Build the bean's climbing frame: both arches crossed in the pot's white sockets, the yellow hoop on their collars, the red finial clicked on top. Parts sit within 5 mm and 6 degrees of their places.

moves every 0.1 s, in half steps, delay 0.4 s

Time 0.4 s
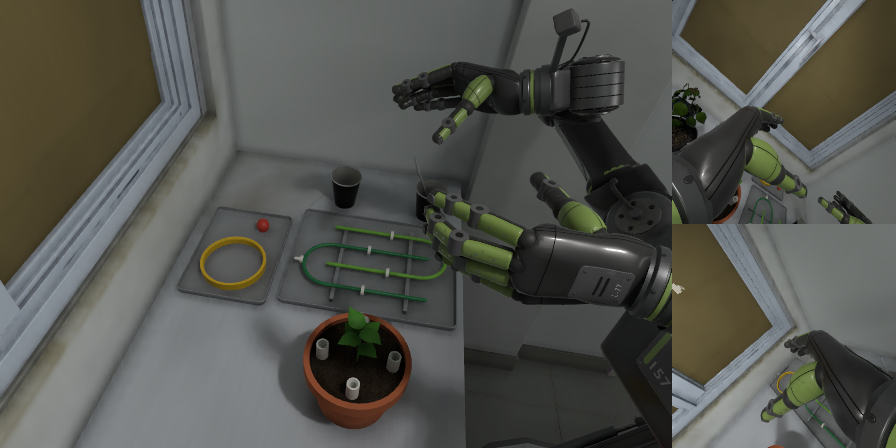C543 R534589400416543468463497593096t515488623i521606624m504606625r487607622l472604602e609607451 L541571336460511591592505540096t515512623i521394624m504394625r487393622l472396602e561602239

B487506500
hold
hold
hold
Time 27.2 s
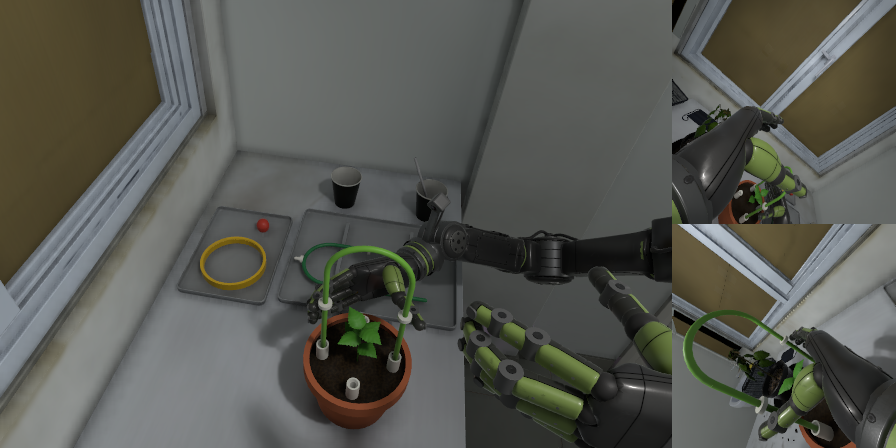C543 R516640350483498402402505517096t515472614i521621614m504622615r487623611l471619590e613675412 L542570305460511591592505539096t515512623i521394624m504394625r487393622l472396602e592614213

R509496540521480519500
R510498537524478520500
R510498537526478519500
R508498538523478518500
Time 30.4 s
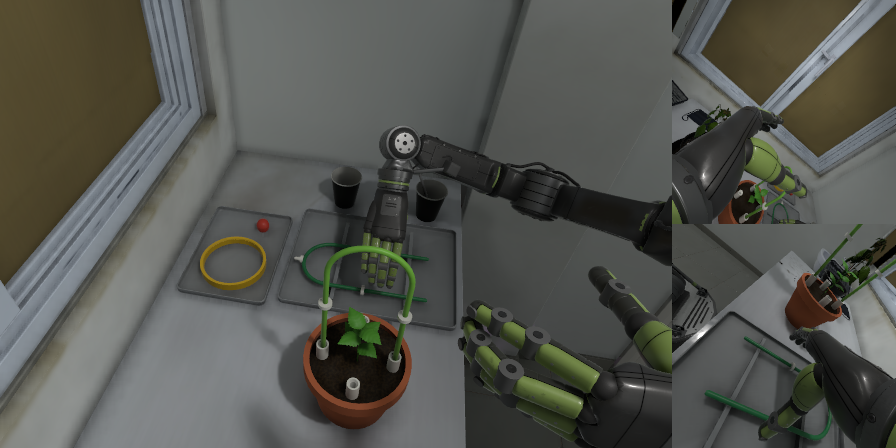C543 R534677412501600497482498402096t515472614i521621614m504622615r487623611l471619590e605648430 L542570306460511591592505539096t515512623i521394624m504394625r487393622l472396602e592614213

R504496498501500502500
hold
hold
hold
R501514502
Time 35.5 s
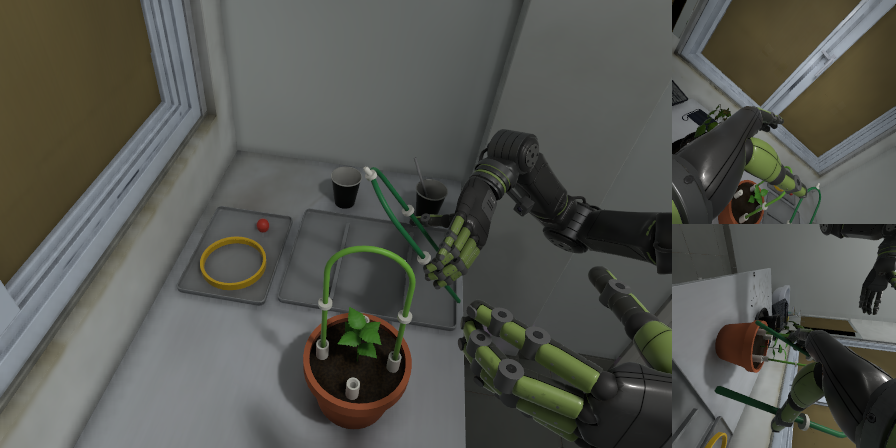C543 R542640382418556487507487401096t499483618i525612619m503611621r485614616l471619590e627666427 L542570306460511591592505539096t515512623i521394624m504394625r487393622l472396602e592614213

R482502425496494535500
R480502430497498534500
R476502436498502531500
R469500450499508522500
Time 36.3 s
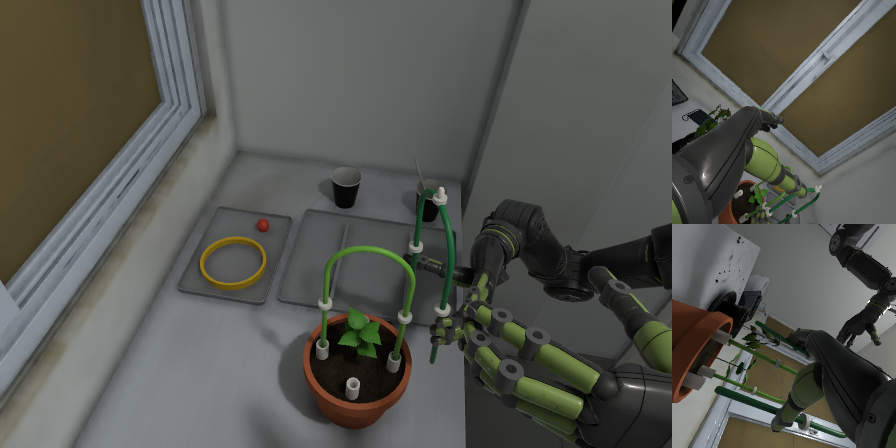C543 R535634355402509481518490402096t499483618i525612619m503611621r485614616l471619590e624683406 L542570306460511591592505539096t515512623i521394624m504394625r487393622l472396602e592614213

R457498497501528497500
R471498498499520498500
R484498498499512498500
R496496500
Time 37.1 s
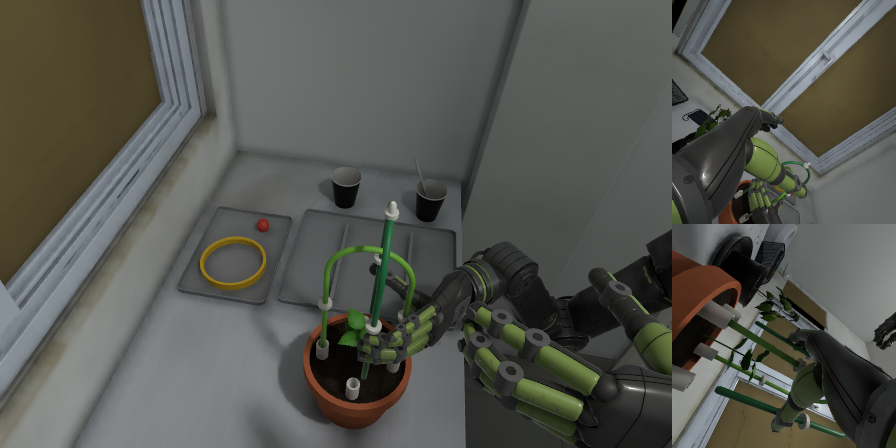C543 R517634348401500515485492401096t499483618i525612619m503611621r485614616l471619590e612689382 L541570305460511591592505539096t515512623i521394624m504394625r487393622l472396602e592614213

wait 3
R501500502
hold
R503498501
hold
hold
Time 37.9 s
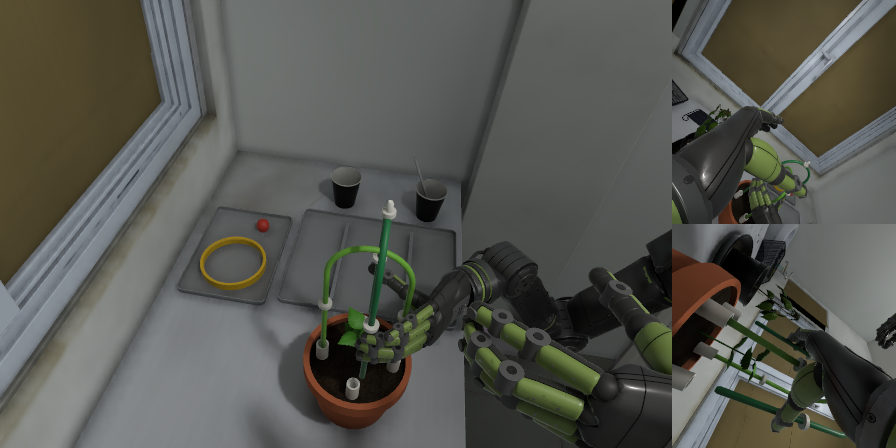C543 R516634349401500515485492401096t499483618i525612619m503611621r485614616l471619590e612689382 L542570305460511591592505539096t515512623i521394624m504394625r487393622l472396602e592614213

R495506502500502500500
R487516506
R489518505
R495514504
R499508503
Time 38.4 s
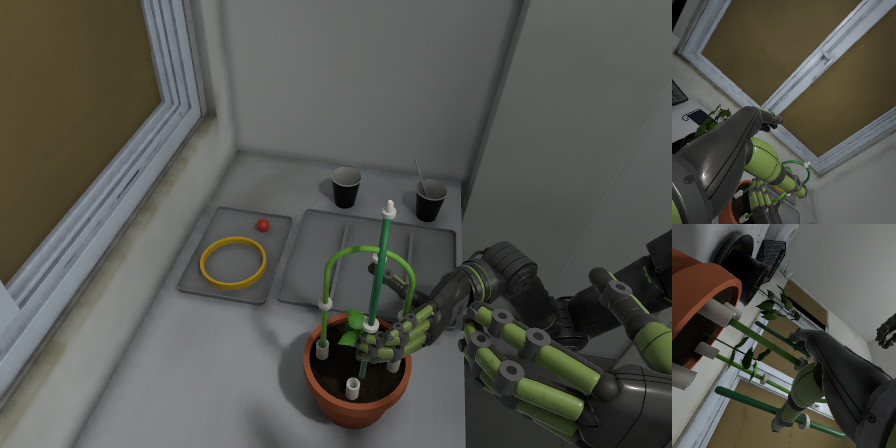C543 R516634349401501515485492401096t499483618i525612619m503611621r485614616l471619590e612689382 L542570305460511591592505539096t515512623i521394624m504394625r487393622l472396602e592614213

hold
R502498499
hold
hold
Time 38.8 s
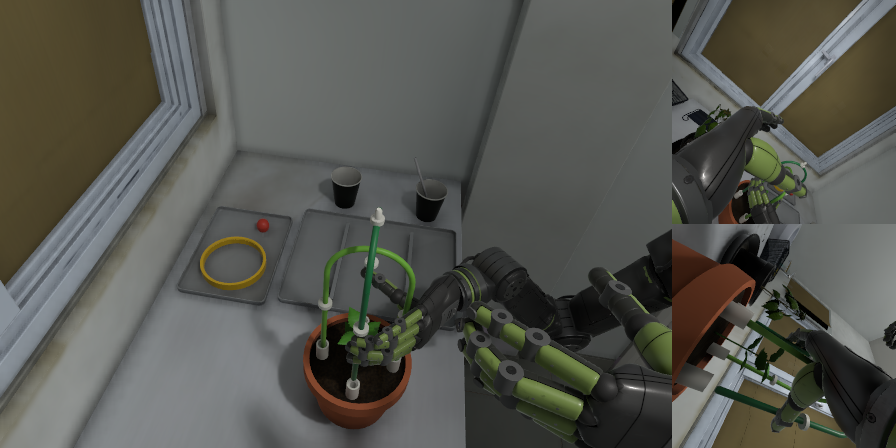C543 R514638350401501516484492402096t499483618i525612619m503611621r485614616l471619590e614689383 L542570305460511591592505539096t515512623i521394624m504394625r487393622l472396602e592614213

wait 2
R502500499499500498500t500511504i501496502r499495502
R501504497
R502506499499500498500t499512504
R502506499
R502506499
R502508499e508504494
R502508499
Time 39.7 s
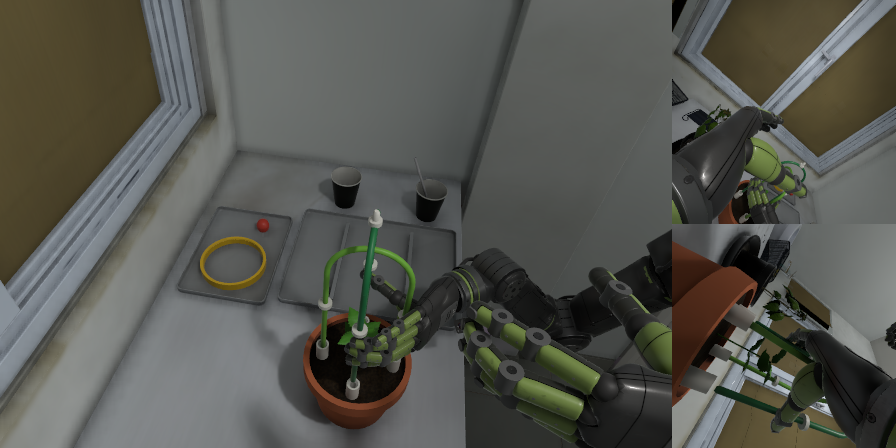C543 R514639350401502516484492402096t500482618i525612619m502611621r485614616l471619590e614689383 L542570305460511591592505539096t515512623i521394624m504394625r487393622l472396602e592614213

R503508501499500498500
R503508501
R501508502
R500508500
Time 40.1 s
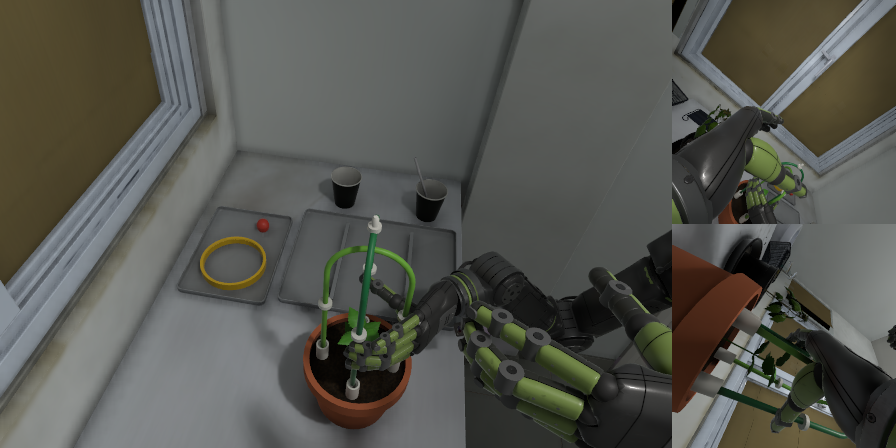C543 R513641350401502516484492402096t500482618i525612619m502611621r485614616l471619590e616690382 L542570305460511591592505539096t515512623i521394624m504394625r487393622l472396602e592614213

R500508500
R502508499
R502506499499500498500
R503506501
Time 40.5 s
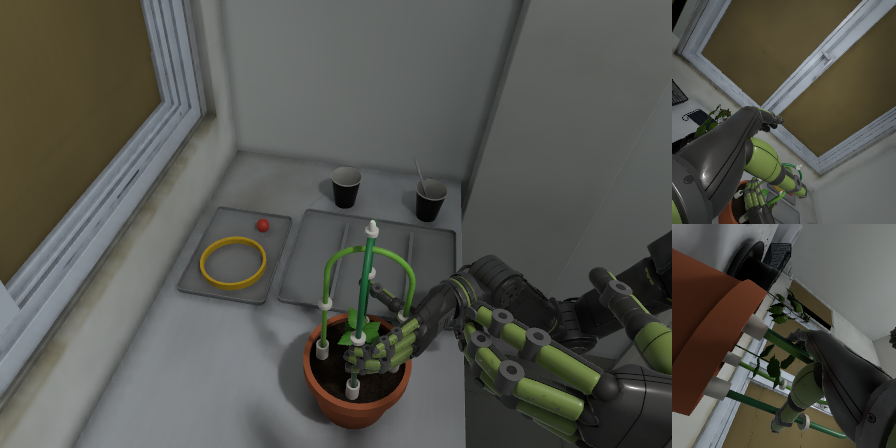C543 R514643350401503516484492402096t500482618i525612619m502611621r485614616l471619590e617690383 L542570305460511591592505539096t515512623i521394624m504394625r487393622l472396602e592614213

R501508502
R500508500
R502508499
R503506501
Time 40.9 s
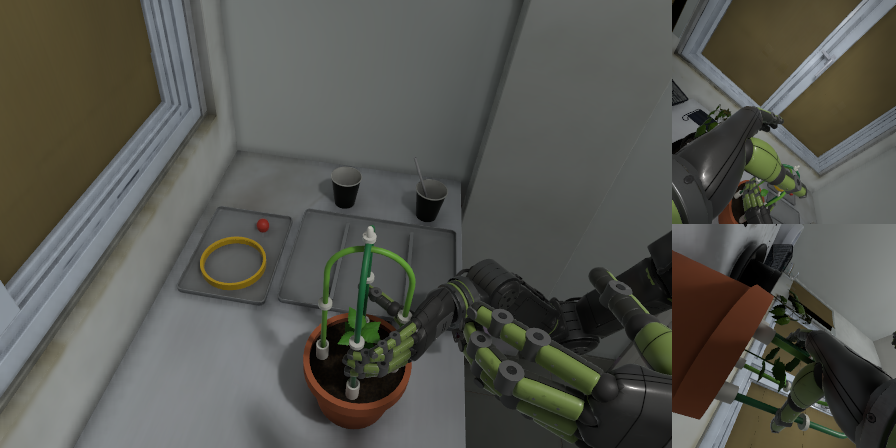C543 R513646350401504516484492402096t500482618i525612619m502611621r485614616l471619590e618691383 L542570305460511591592505539096t515512623i521394624m504394625r487393622l472396602e592614213

R501506502
R500506500501500497500
R501498502500500500500
R501496502500500500500
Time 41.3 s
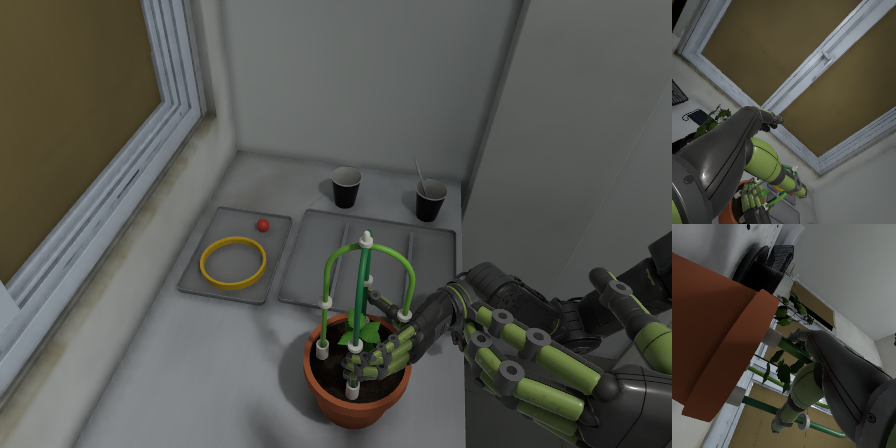C543 R513648350401504516484491402096t499482618i525612619m502611621r485615616l471619590e620691383 L542570305460511591592505539096t515512623i521394624m504394625r487393622l472396602e592614213

hold
hold
hold
hold
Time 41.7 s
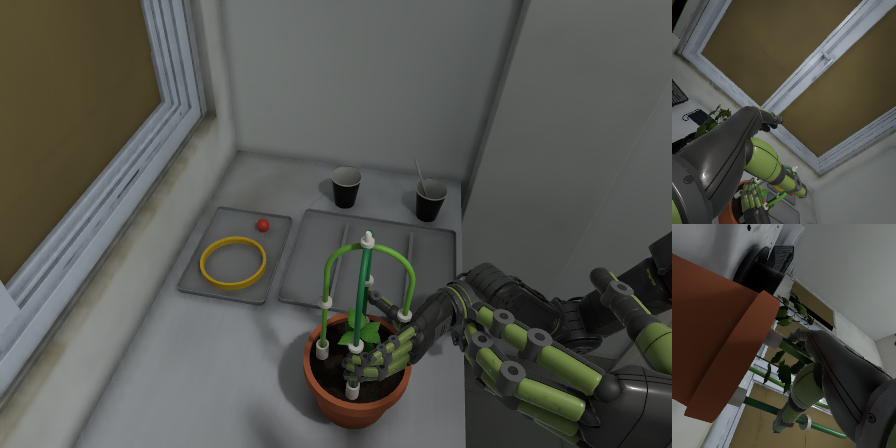C543 R513648350401504516484491402096t497482618i525612619m502611621r484615616l471619590e620691383 L542570305460511591592505539096t515512623i521394624m504394625r487393622l472396602e592614213

R503498501
R504498500501500502500
R504500500502500504500
R504500500500500504500
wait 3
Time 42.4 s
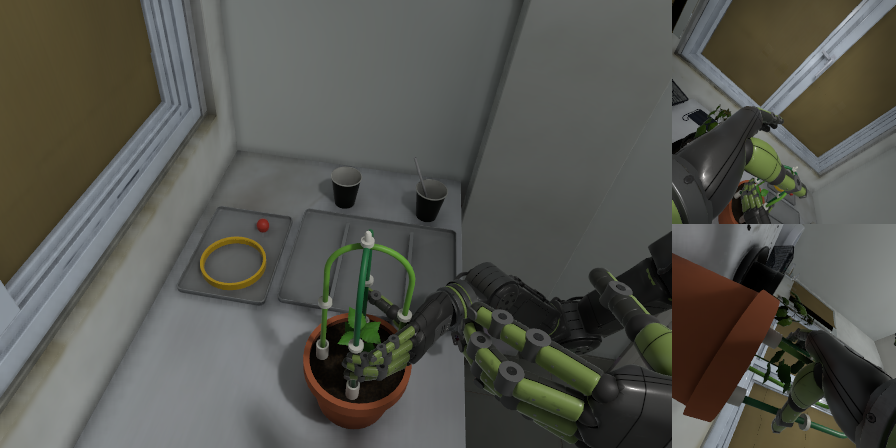C543 R513648350401504516484492402096t498482618i526612619m502611621r484615616l471619590e620691383 L542570305460511591592505539096t515512623i521394624m504394625r487393622l472396602e592614213

R500498500t500506502i500498501m500498500r500497501
Rt501500500i500500501m500500501r500500501
Rt500498499i500502499m500502499r500502498l499502498
Rt500496497i500504497m500504497r500504497l499503497
R501498502t502492495i499511491m501509493r501508493l499504495
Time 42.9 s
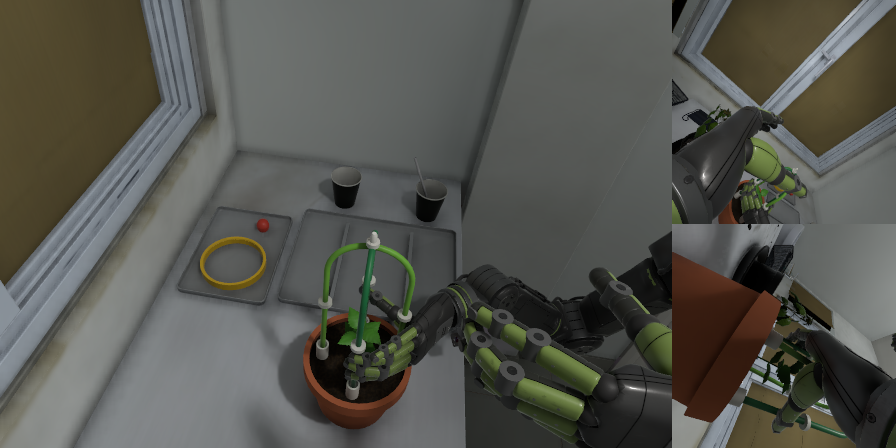C543 R514648350401502516484491402096t498482618i525612619m502611621r484615616l471619590e621691384 L542570305460511591592505539096t515512623i521394624m504394625r487393622l472396602e592614213

R503498501t508489494i497510492m501509494r502509494l499504495
R510496498501498502500t514493497i497505497m502505497r502504498l500501499
R521496497500494500500t514497500i497499502m501502500r502499502l501498502
R536496497500490500500t508501501r501498502l501496504
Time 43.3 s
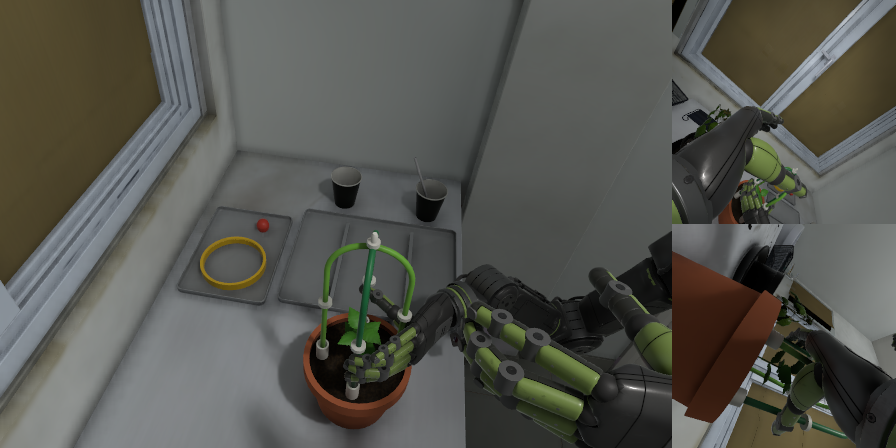C543 R513648350401502516484491402096t498480617i525615618m502614620r484617614l470621588e621691384 L542570305460511591592505539096t515512623i521394624m504394625r487393622l472396602e592614213

R549496498500484500500t502502501r501499501l501497503
R555496500501476502500t501501500e532480578
R555494502501470502500e531466596
R554494503500468500500e527452602
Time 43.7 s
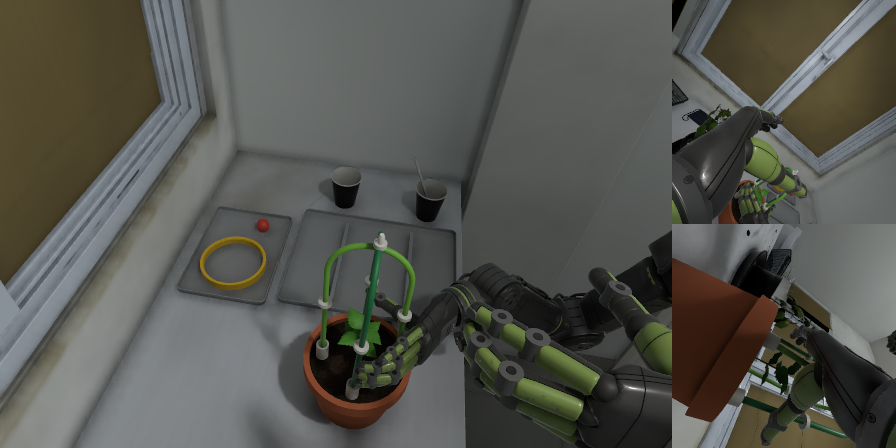C543 R516648349401502513487491401096t513470613i522623613m504622615r487623611l471621588e622691386 L542570305460511591592505539096t515512623i521394624m504394625r487393622l472396602e592614213

R549494502500468500500e525444596
R535496504500476500500e516456567
R521496502500486500500e509472540
R511496500500492500500e504486518
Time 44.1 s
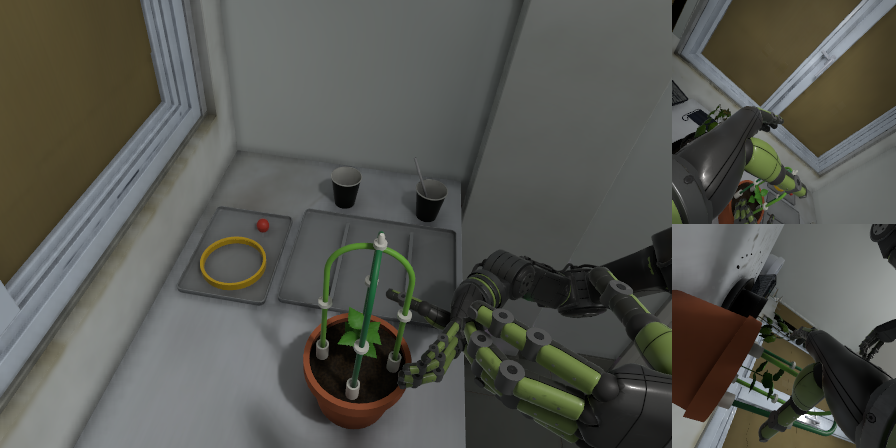C543 R528647348400501494506492401096t515471613i521622614m504622615r487623611l471619590e629687401 L542570305460511591592505539096t515512623i521394624m504394625r487393622l472396602e592614213

hold
hold
hold
hold
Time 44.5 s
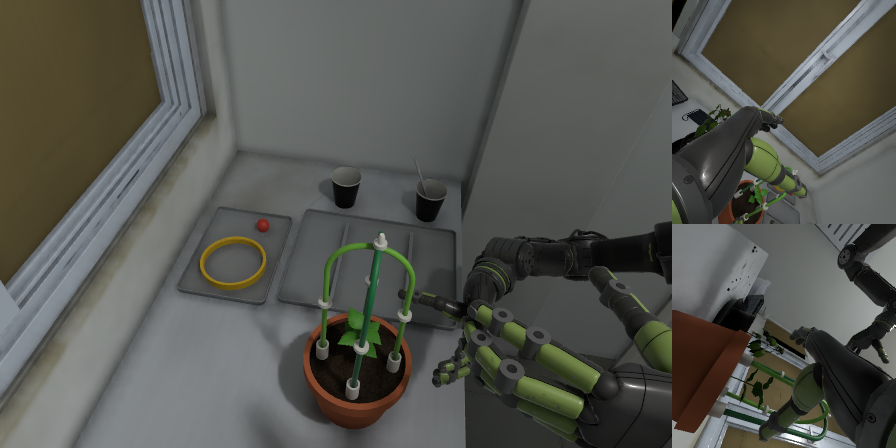C543 R535647348402502478521492403096t514472613i521622614m504622615r487623611l471619590e634677417 L542570306460511591592505539096t515512623i521394624m504394625r487393622l472396602e592614213

hold
R501498497
hold
hold
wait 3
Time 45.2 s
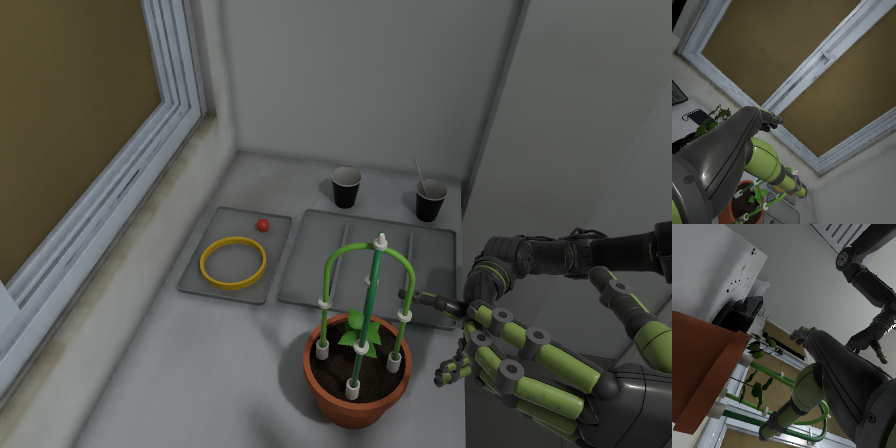C543 R535647348403502478522492403096t514472613i521622614m504622615r487623611l471619590e634677417 L542570306460511591592505539096t515512623i521394624m504394625r487393622l472396602e592614213

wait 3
R506496508499502498500t501507505i500488508m500488508r500488508l501491508
R511496521497504497500t501512507
R519496542494504492500i500488508m500488508r500488508l501490508
R525492561492506486500t500506503i500488505m500488504r500488504l500490507
R529492577488508483500t500503502i500486504m500488502r500488502l500490506
R529492586487510481500t500504503i500487502m500489501r500489501l500491505
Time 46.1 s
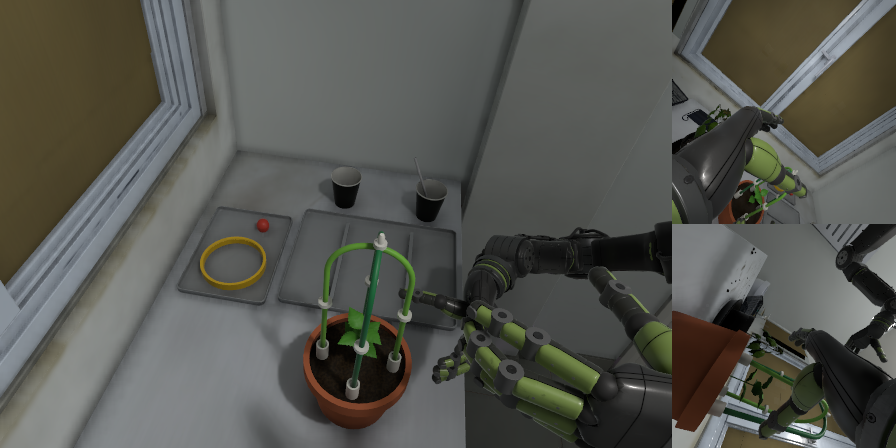C543 R536647350402503479521491403096t515475616i521616618m504616620r487617616l472614595e634677417 L542570305460511591592505539096t515512623i521394624m504394625r487393622l472396602e592614213

R517494584487512480500t500508503i500493499m500488500r500487500
R503498575484514479500t500513503i500495498m500488500r500488500
R485502566483514477500t500514502i500493499m500488500r500488500l500499501
R471504554482514475500t500512501i500489500m500488500r500488500
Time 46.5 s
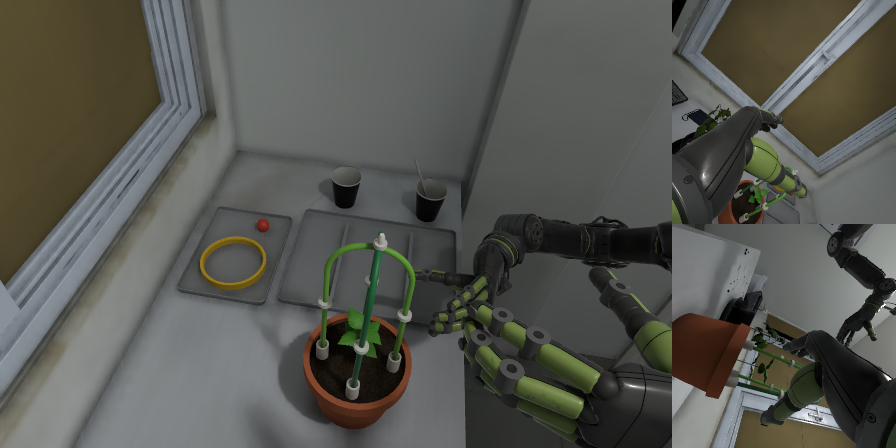C543 R541646365402512483515481403096t515484621i521596627m504600625r487601621l472601604e645673422 L542570306460511591592505539096t515512623i521394624m504394625r487393622l472396602e592614213

R461506550482514473500i500488500m500488500r500488500l500499501
R458508549482514473500t500506499i500488500m500488500r500488500l501491503
R457508547482514473500t500508499i500488500m500488500r500488500l501490503
R459508546482514473500t500510500i500488500m500493500r500495500l500490502
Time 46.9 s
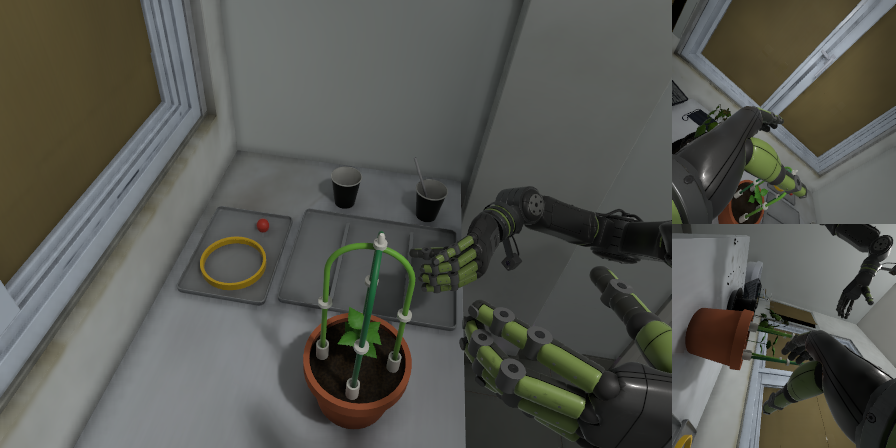C543 R541647381404527489501468405072t515499626i521588625m504585625r488585622l472598606e651670424 L542569306460511591592506539096t515512623i521394624m504394625r487393622l472396602e592614213

R457508547482514475500t500511500i500495500m500495500r500495500l500486501e471462528
R454508544482514475500t500511500i500495500m500496500r500497500l500487500
R449516538482514473500t500511500r500497500l500489500
R442520532482514473500t500508500i500499500m500499500l500491500
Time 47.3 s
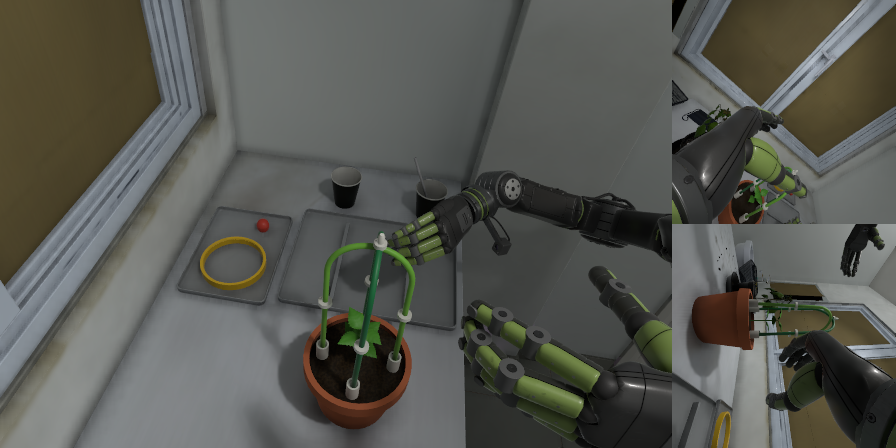C543 R532650392411545493484456412047t515509625i521572626m504570625r488570622l473589609e646665429 L542570306460511591592505539096t515512623i521394624m504394625r487393622l472396602e592614213

R434526525482514473500t500504499i500497499m500499499
R429532518482514475500t500504500i500500499m501500500
R426536515482514475500t500503500i500498500m500499500
R424536516482514473500t500507499i500497500m500498500
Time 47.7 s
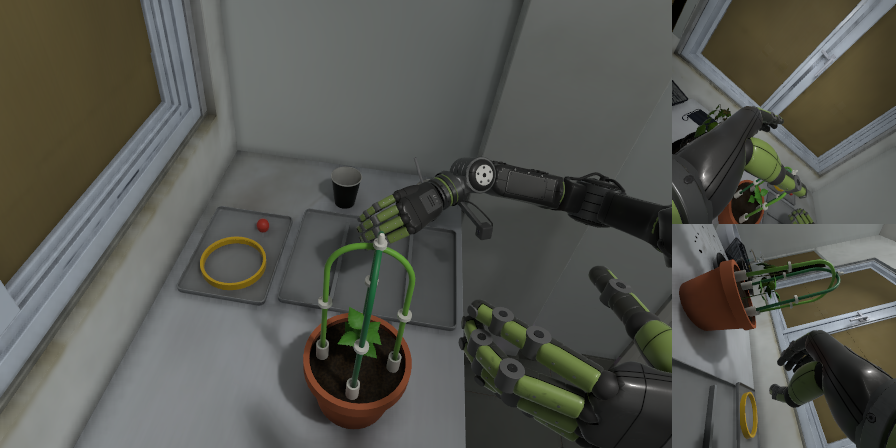C543 R521654402422562494465449421028t515522625i521565626m504565625r488566622l472573609e638656435 L542570306460511591592505539096t515512623i521394624m504394625r487393622l472396602e592614213

R424536516482514475500t500501500i500502501m499500500
R423538514482514475500t499500500i500502500m500501500
R423538510482514473500
R425538509482514475500
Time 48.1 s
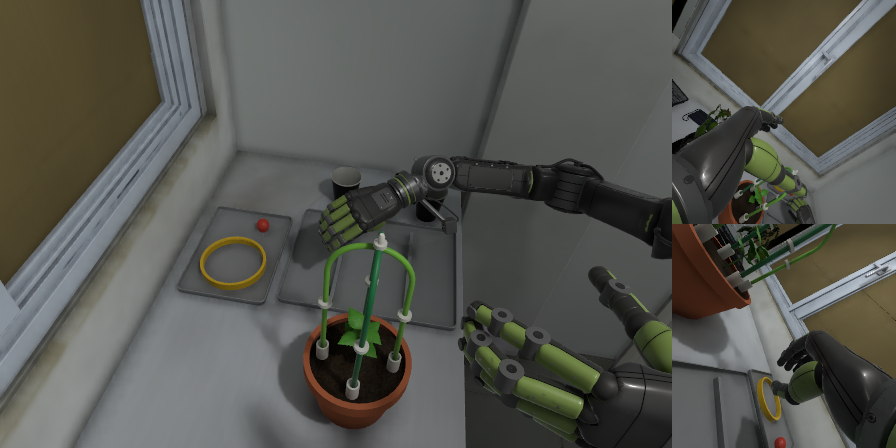C543 R505663407435576492447447434022t515527624i521564625m504565625r488566622l472568609e623649437 L542570306460511591592505540096t515512623i521394624m504394625r487393622l472396602e592614213

R433534507484512479500
R443528505487510481500
R460518502492506486500
R477508497496504491500
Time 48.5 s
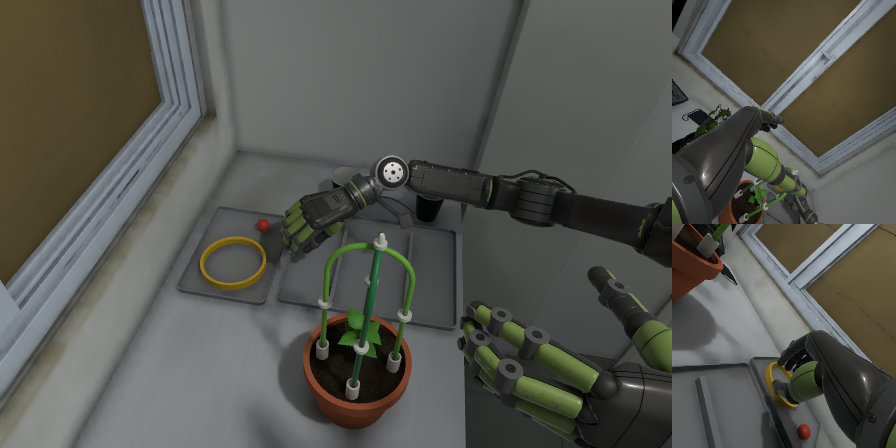C543 R488672411451586486430451448022t515528624i521565625m504565625r488566622l472568609e604650428 L541570306460511591592505540096t515512623i521394624m504394625r487393622l472396602e592614213

R491502495
R500498496500500500500
hold
hold
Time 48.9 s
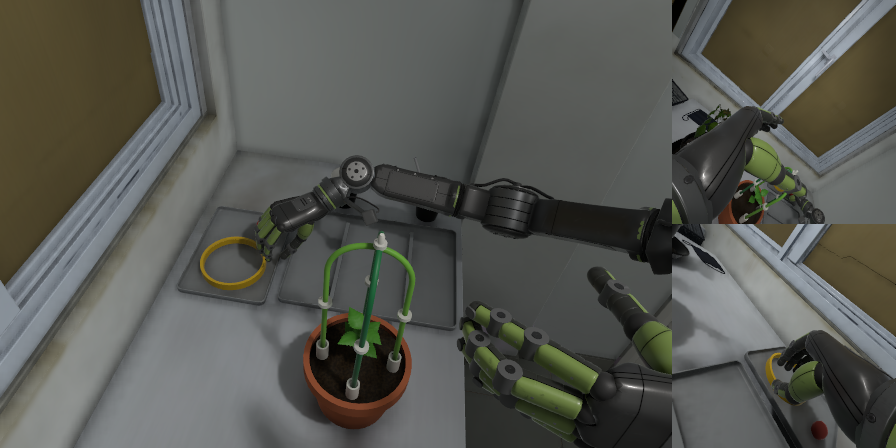C543 R478678413461590480421456457022t515528624i521565625m504565625r488566622l472568609e587647416 L541570306460511591592505539096t515512623i521394624m504394625r487393622l472396602e592614213

hold
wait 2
R503496497
hold
hold
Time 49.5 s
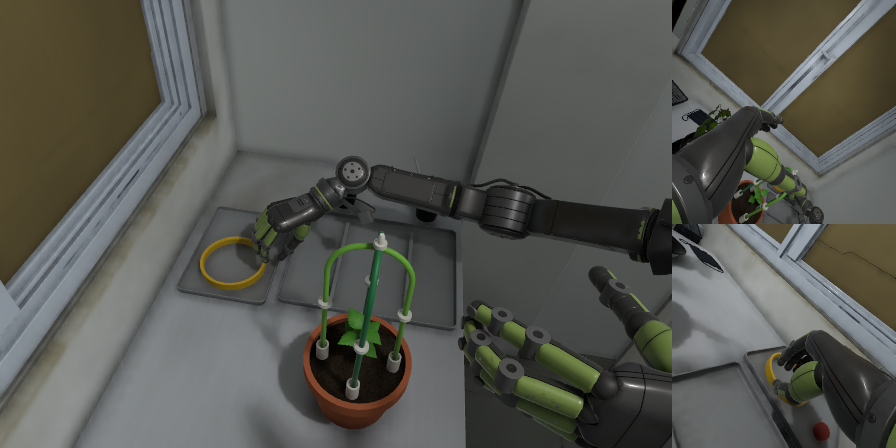C543 R477678412462590480420457458022t515528624i521565625m504565625r488566622l472568609e585646414 L542570306460511591592505539096t515512623i521394624m504394625r487393622l472396602e592613213

hold
B500496500
B501485500
B502472500
B502464500
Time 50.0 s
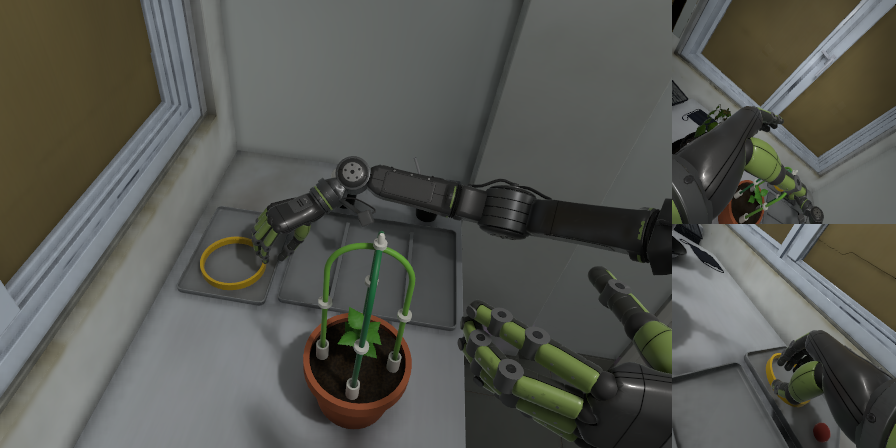C543 R477678412462590480420457458022t515528624i521565625m504565625r488566622l472568609e585646414 L542570306460511591592505539096t515512623i521394624m504394625r487393622l472396602e592614213

B502464500
B501473500
hold
hold
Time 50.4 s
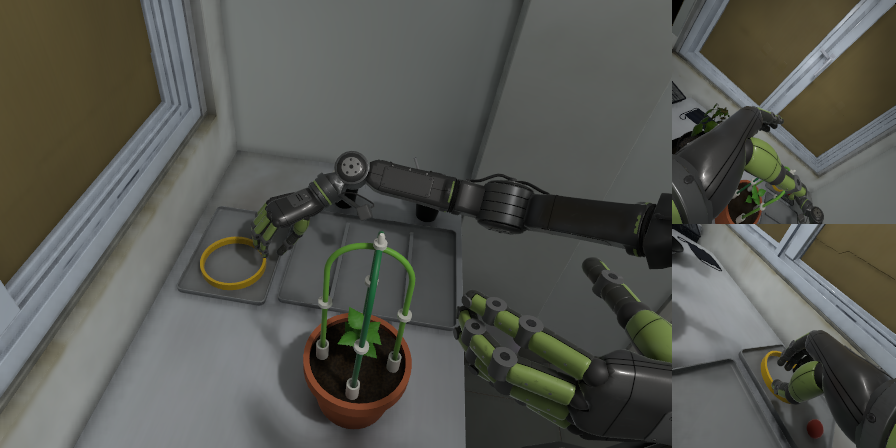C543 R476678417462590481420457457022t515528624i521565625m504565625r488566622l472568609e583646420 L541569310460510591592505539096t515512623i521394624m504394625r487393622l472396602e591613219

hold
hold
hold
hold
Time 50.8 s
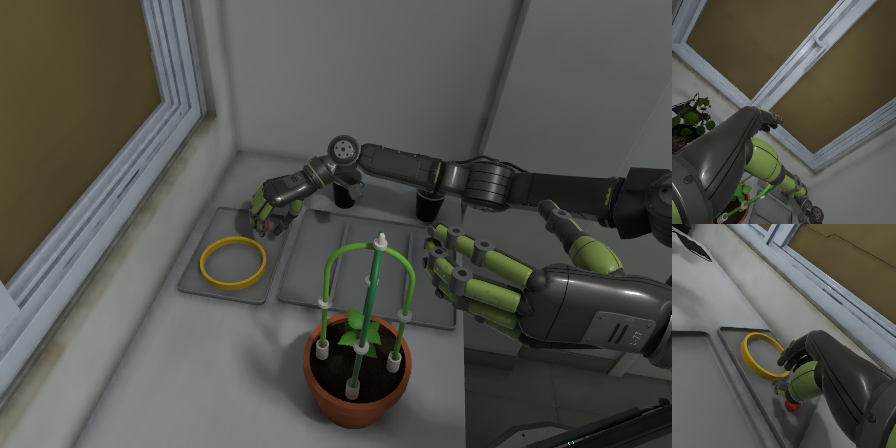C543 R473679431462590479420457458022t515528624i521565625m504565625r488566622l472568609e581646432 L538570325460511591592506539096t515512623i521394624m504394625r487393622l472396602e589614230

hold
hold
hold
hold
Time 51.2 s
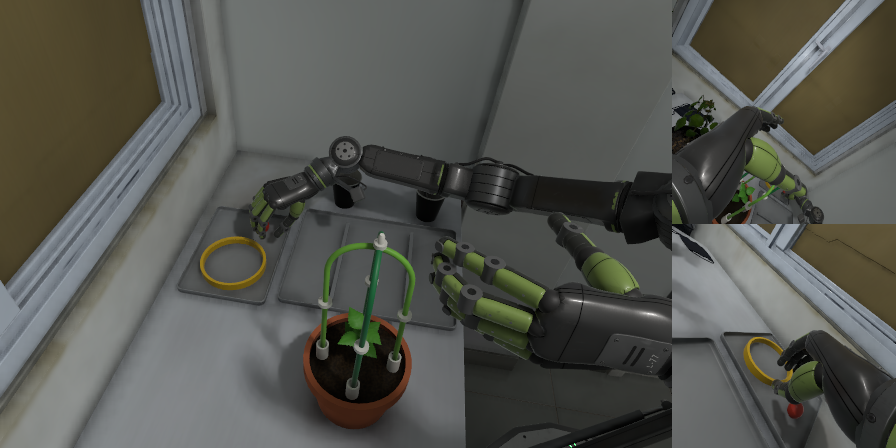C543 R473678428462590480420457457022t515528624i521565625m504565625r488566622l472568609e581646431 L538570321460510591592505540096t515512623i521394624m504394625r487393622l472396602e589614230

Rt500504501i500503500m500503500r499498501l500496500
Rt500507499i499504500r499495498l500495499
Rt500509499i499505501r499495498l500495499
Rt501510498i500505501m500503500r500495498l500495499
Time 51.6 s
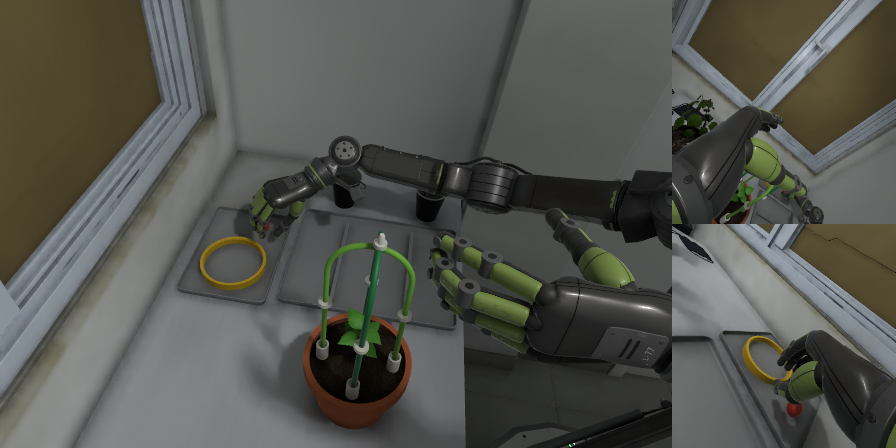C543 R473678429462590480420457458022t515528624i521565625m504565625r488566622l472568609e581646431 L538570322460511591592505539096t515512623i521394624m504394625r487393622l472396602e589614230

Rt501508498i500505500m500503500r501495498l500495499
Rt501508498m500503500r501495498l501496499
Rt501508498i500504500m500504500r501495498l502496499
Rt501507498i500505500m500504500r501495498l502496499
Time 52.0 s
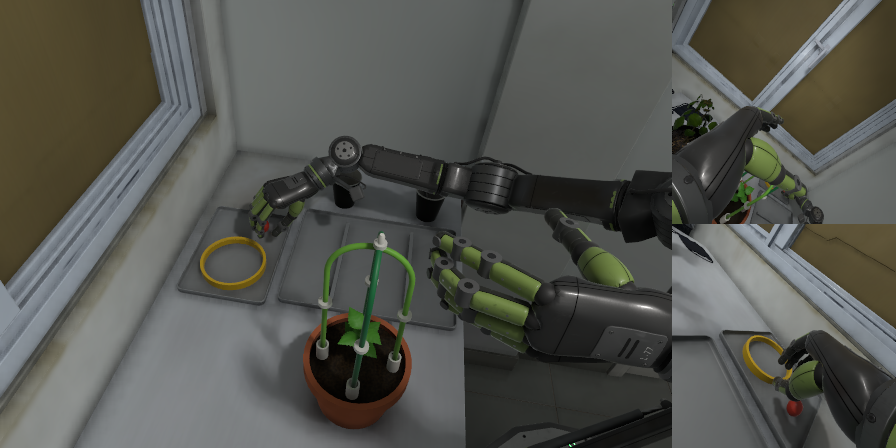C543 R473679429462590480420457458020t515533624i520568625m504568625r487563621l472564609e581646431 L538570323460511591592505539096t515512623i521394624m504394625r487393622l472396602e589614230

Rt501506498i500505500m500504500r501495498l501496499
Ri500505500m500504500r500495498l501496499
Ri501505500m500504500r500495497l502496498
Ri501505500m500504500r500495497l502496498
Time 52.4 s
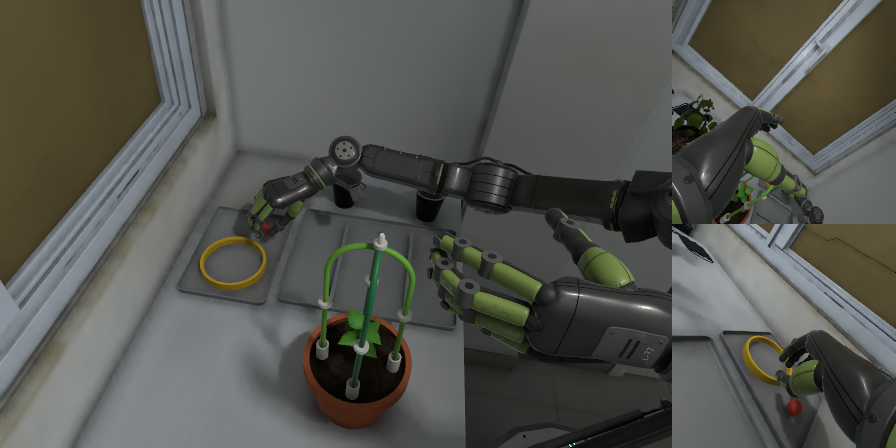C543 R473678429462590480420457458014t516543622i520574625m504571625r487557618l473559608e581646431 L538570322460511591592505539096t515512623i521394624m504394625r487393622l472396602e589614230

R503498497i500504500m500508500r502489492l504490495
R501512493i500503500r502489492l504490494
R502530490501500502500r502490491l504491494
R502544490r501491491l504491493
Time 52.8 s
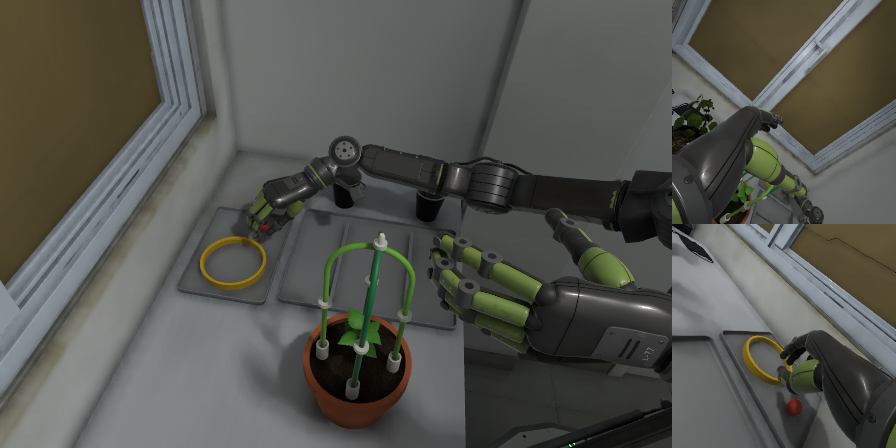C543 R473678429462590480420457458014t517550620i521581626m504577625r488549615l475553606e581646431 L538570322460511591592505539096t515512623i521394624m504394625r487393622l472396602e589614230

R500548491r501491490l504492493
R502538495r501492490l503492492
R503522497r501493490l504493492
R504508498r501494490l504495492
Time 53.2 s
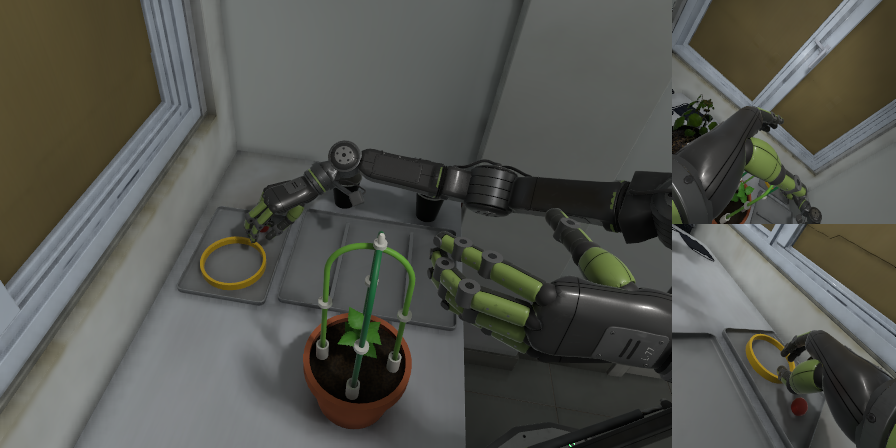C543 R473682428462590480420457458019t517551620i521585626m504585625r490537606l479542600e581647430 L538570322460511591592505539096t515512623i521394624m504394625r487393622l472396602e589614230

Rr500497492l504497493
Rt500498502r500499494l503499495
Rt501497502r500500495l503499495
Rt502497502r500500495l503500495
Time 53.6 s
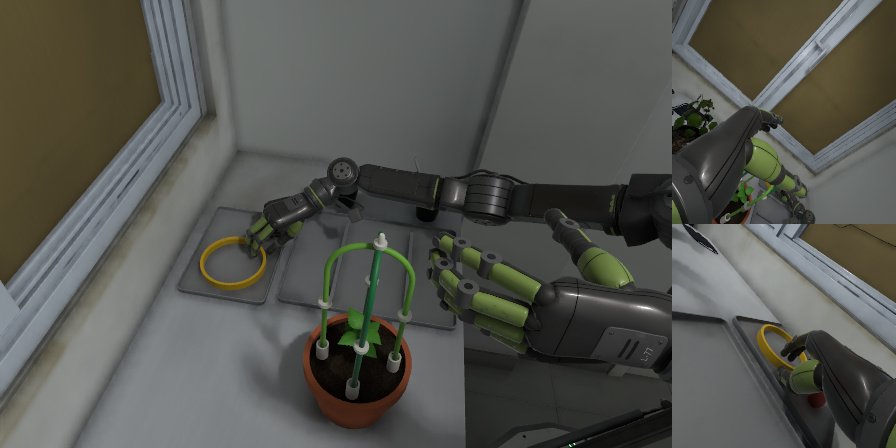C543 R473691427461590480421457458019t517551619i521585626m504585625r492526593l481531590e580650427 L538570322460511591592505539096t515512623i521394624m504394625r487393622l472396602e589614230

Rr500501496l503500495
Rt502498501r499501496l503500496
Rt502498500r499501496l503500495
Rt501497499i500494500m500493500r499502496
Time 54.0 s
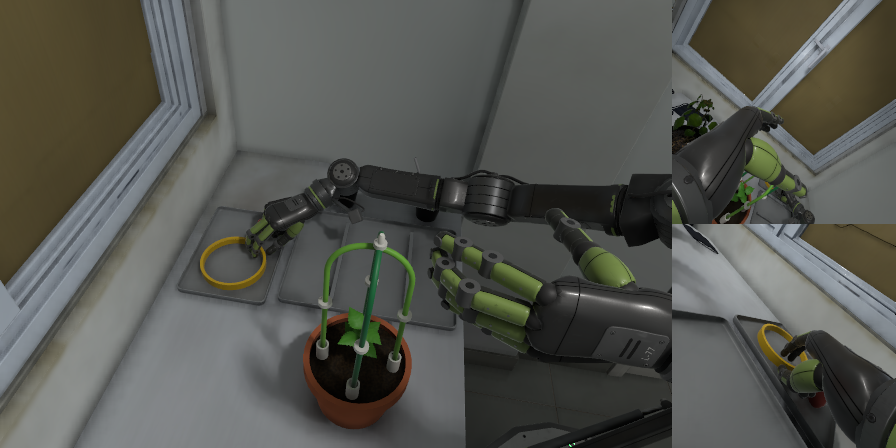C543 R473691427461590480421456458018t517552619i521585626m504585625r492523585l482527583e580650427 L538570322460511591592505539096t515512623i521394624m504394625r487393622l472396602e589614230

Rt499496500i501490501m500492502r499502497l502501496
Rt498498499i502493502m500492502r499502497l502501496
Rt497500499i501493501m500491500r499502497l502501496
Rt497502499i500493501m500489499r499502497l502501496
Rt498503500i500493500m500489498r499502497l502501496
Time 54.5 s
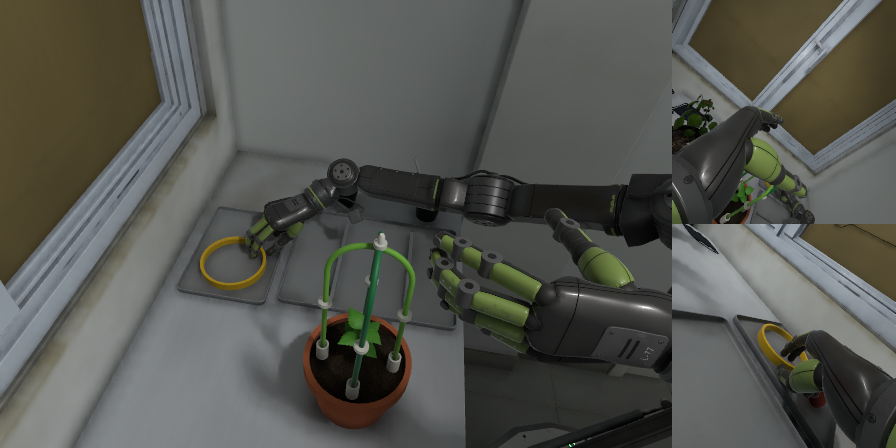C543 R473691427461590480421457458017t519552619i521584626m504583625r492524576l482527576e580650427 L538570322460511591592505539096t515512623i521394624m504394625r487393622l472396602e589614230

R502496499t500500502i500493500m500492499r499502497l502501496
Rt502499503i499491499m500490498r499502497l502501496
Rt503498504i499493500m501489498r499502497l502501496
Rt504498503i499493500m501488496r500503497l502501496
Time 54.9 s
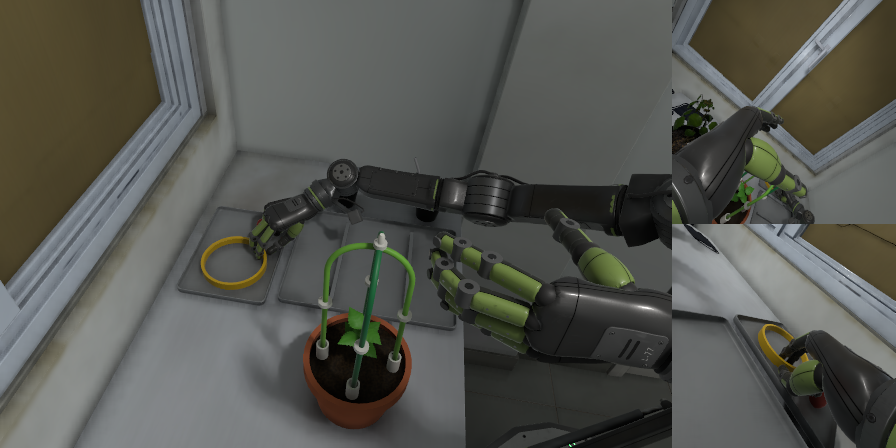C543 R473691427462590480420457458007t517551617i522575627m504573627r492526572l481528572e580650427 L538570322460511591592505539096t515512623i521394624m504394625r487393622l472396602e589614230

Rt505498502i500492499m501487494r500503497l501502496
Ri500489498m500490495r499503497
Rt501499499m500493495r499503497l501502497
hold
